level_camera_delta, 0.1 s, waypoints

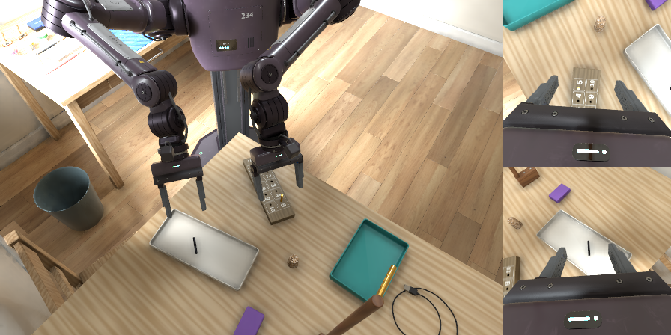R -149 702 371, 18 69 -70, -97 0 -24, 70. L 77 712 433, 16 89 -42, -93 0 -36, 96. Camera 820, 1 82 57, 100 -1 0

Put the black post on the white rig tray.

done
